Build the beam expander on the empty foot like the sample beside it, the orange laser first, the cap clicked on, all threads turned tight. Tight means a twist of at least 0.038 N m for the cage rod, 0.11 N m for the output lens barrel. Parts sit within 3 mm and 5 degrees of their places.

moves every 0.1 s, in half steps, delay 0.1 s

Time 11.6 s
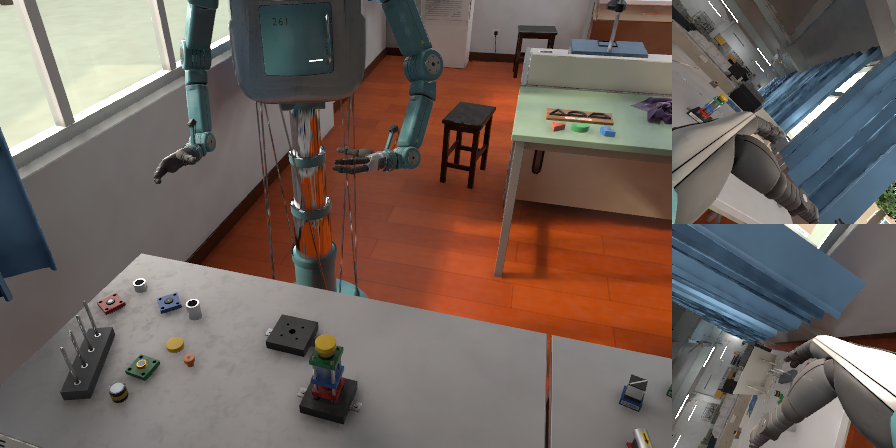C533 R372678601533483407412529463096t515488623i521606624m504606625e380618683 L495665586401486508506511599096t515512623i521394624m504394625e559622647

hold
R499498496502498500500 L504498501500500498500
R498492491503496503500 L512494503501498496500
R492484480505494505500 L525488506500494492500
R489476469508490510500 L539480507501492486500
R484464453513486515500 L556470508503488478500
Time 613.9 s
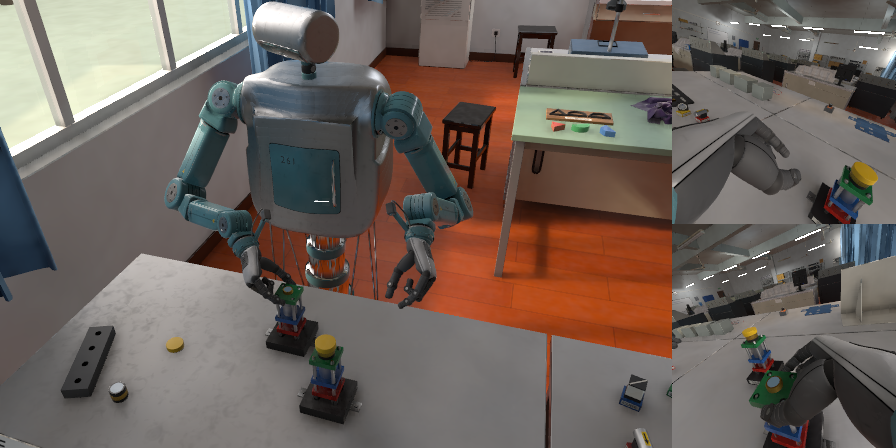C533 R461705488578557475470500405034t515512624i515577625m506545563e383689578 L524687461436562454441500581012t515472624i515434625m506456574e571693560

hold
R500502500
R500502500
hold
hold
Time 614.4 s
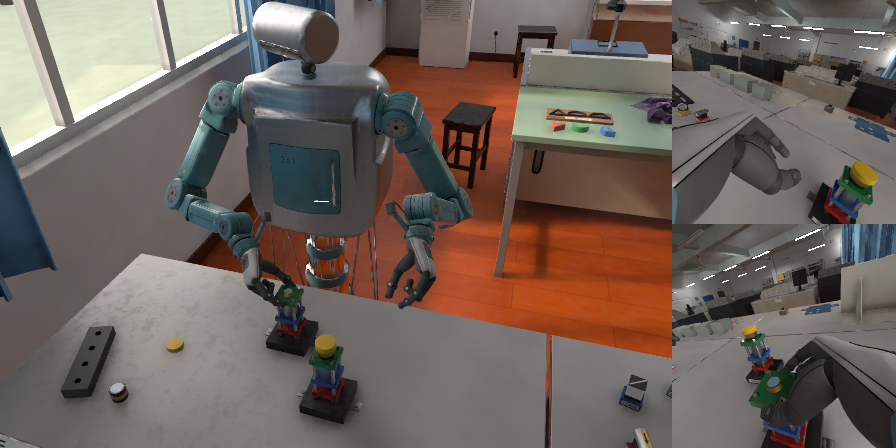C533 R461706488578557475470500405034t515512624i515577625m506545563e383689579 L524687461436562454441500581012t515472624i515434625m506456574e571693560

Rt501518498i501483497
R500500500t500506500i500494500
Rt500499500i500501500
Rt500499500
Rt500498500i500502500
Rt500498500i500502500
Rt500495500i500507500m500500502
Rt500492500i500510500m500499505
Rt500494500m500500506
Rt500497500m500500506
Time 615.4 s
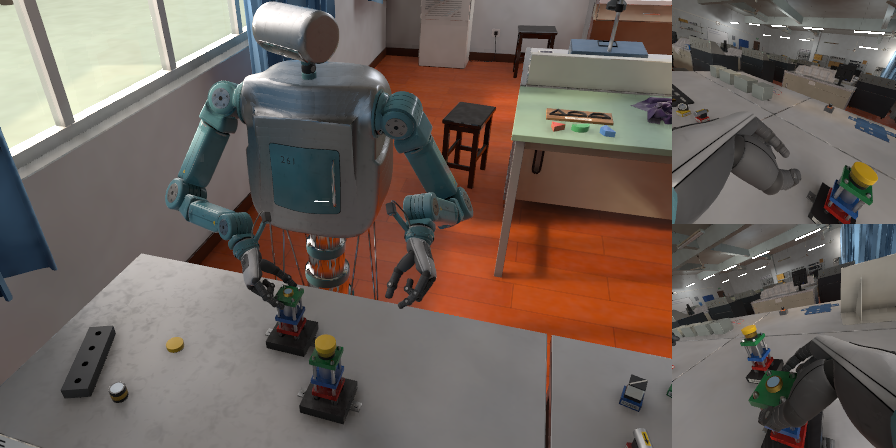C533 R461706488578557475470500405046t515505625i515587626m506544566e383689579 L524687461436562454441500581012t515472624i515434625m506456574e571693560

Rm500500506
Rm500499505
hold
R500498500
Rm500500501
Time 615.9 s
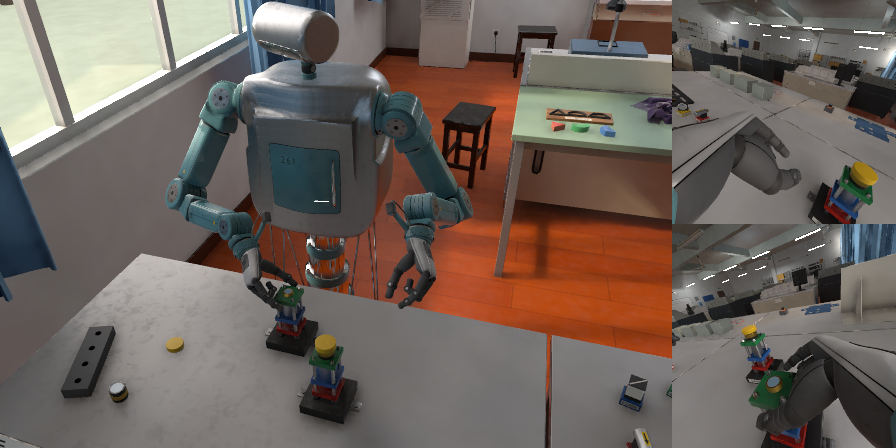C533 R461706488578557475470500405049t515503625i515590625m506544574e383689579 L524687461436562454441500581012t515472624i515434625m506456574e571693560

R494496501
R487494505
R474488508
R462484512
R456482515e456474515
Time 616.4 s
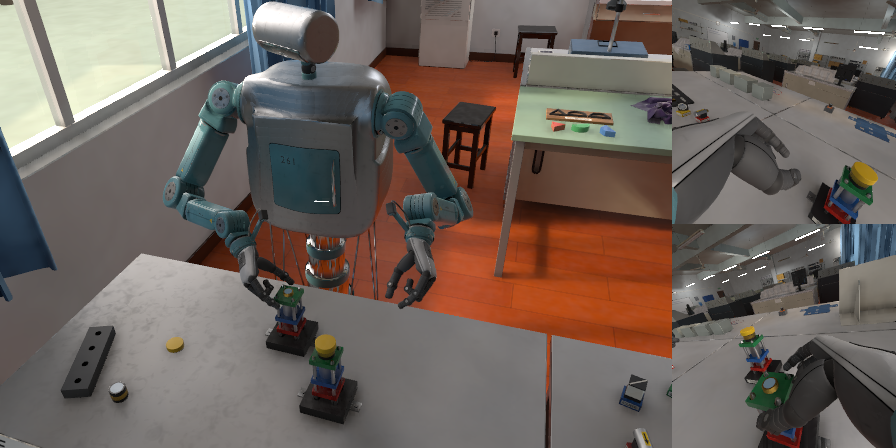C533 R457704489578557475469500405049t515503625i515590625m506544574e379687581 L524687461436562454441500581012t515472624i515434625m506456574e571693560

R458482513
R469486510
R480492506
hold
R498498502
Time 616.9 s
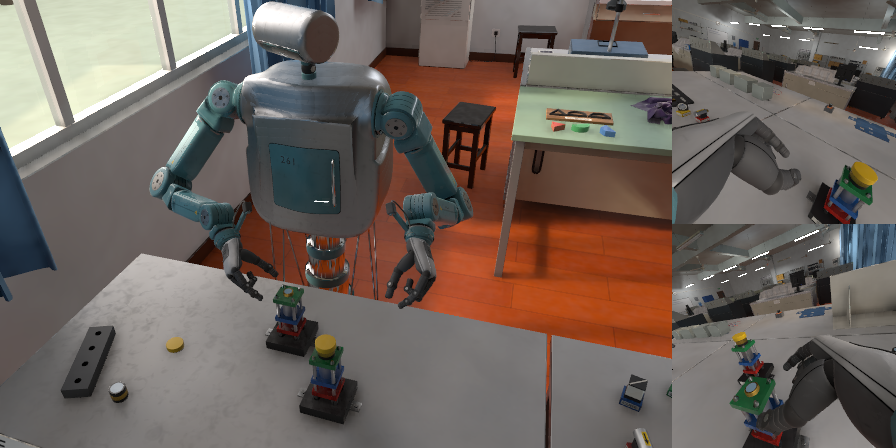C533 R449700492578557475469500405049t515503625i515590625m506544574e372682583 L524687461436562454441500581012t515472624i515434625m506456574e571693560

hold
hold
hold
R500492500
R500482500
R500466500
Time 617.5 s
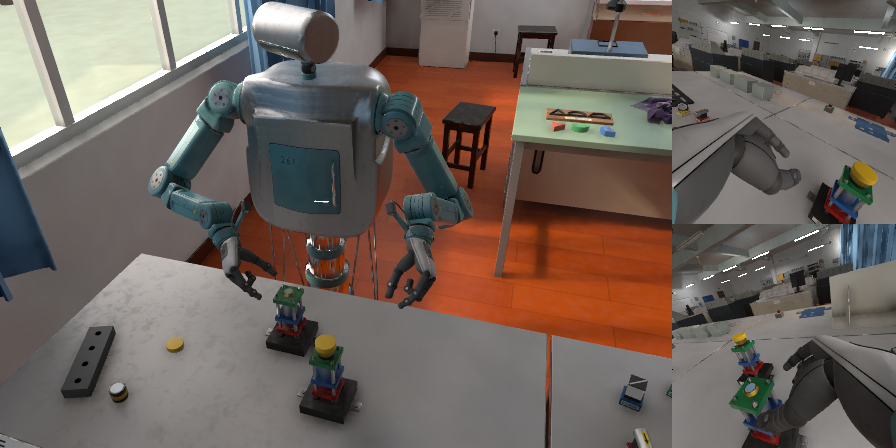C533 R449699492578557475470500405049t515503625i515590625m506544574e372682583 L524687461436562454441500581012t515472624i515434625m506456574e571693560

R500456500
R500462500
R500474500
hold
R500494500
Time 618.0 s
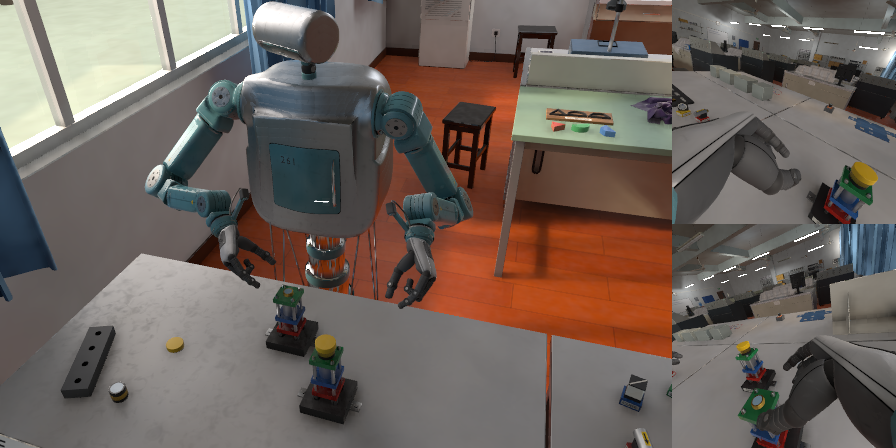C533 R449691492578557475469500405049t515503625i515590625m506544574e370680581 L524687461436562454441500581012t515472624i515434625m506456574e571693560

hold
hold
hold
B500499504
B499496516
B499491534
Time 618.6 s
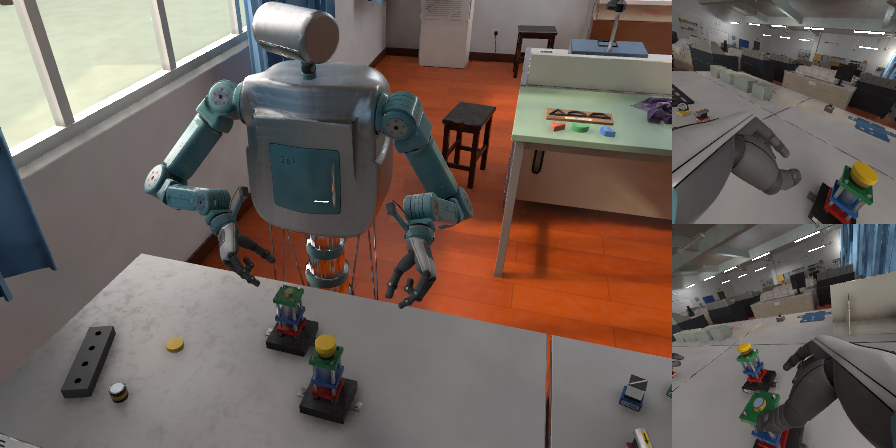C533 R449690492579557476470500404049t515503625i515590625m506544574e370680579 L525687462437562453440500580012t515472624i515434625m506456574e571693562

B499485549
R498500500 B500482560
B500481565
B500481564
B499483558
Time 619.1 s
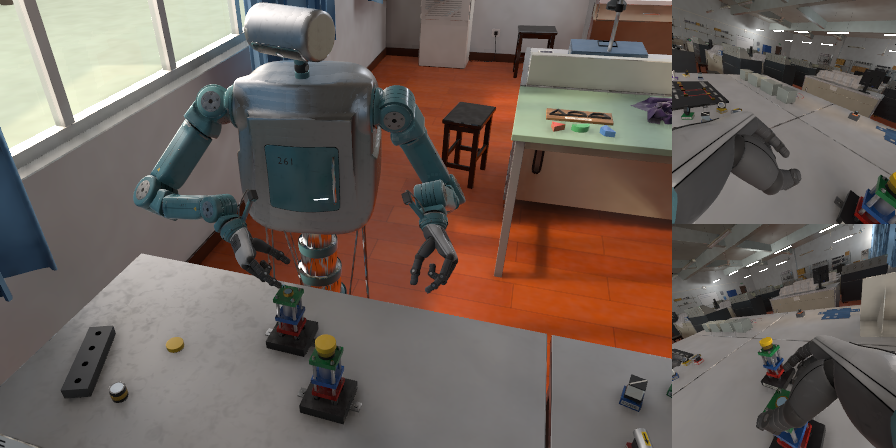C533 R463690490582557492491500400049t515503625i515590625m506544574e367680557 L543687476448562441425500566012t515472624i515434625m506456574e567693585

B499486548
B499490533
B500496515
hold
hold
